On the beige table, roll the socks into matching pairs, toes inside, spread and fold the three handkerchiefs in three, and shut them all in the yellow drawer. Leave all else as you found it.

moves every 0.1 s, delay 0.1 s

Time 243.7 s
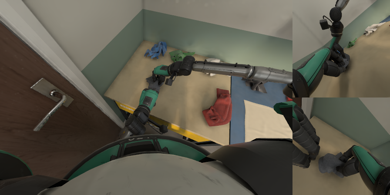C562 R519620343497600503421496561009t516530625i521554626m504553626r487548622l472549609e611547286 L513616313521582554471557424002t515462624i521445626m504445625r487445621l472442609e433599212 E492557

R490495509491501488500
R489496509491501488500
R490497508492501489500m501492497
R493499504
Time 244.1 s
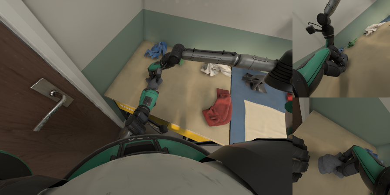C562 R516618346513599489423517562008t516529625i522553626m503552626r487548622l472549609e601546295 L513616313521582553471557424002t515462624i521445626m504445625r487445621l472442609e433599212 E492557

hold
Rt501527491i497485494
R501499500500500500500
Ri498484494
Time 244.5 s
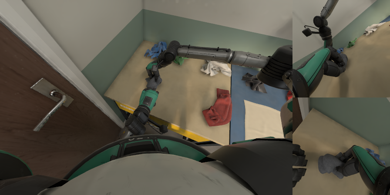C562 R515618346516598487424520562008t516529625i521553626m504551626r487548622l472549609e597546298 L513616313521582553471557424002t515462624i521445626m504445625r487445621l472442609e433599212 E492557

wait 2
Rt501528491m501492496
hold
R498500501498500498500t501529490i497485494
R493501505495501494500
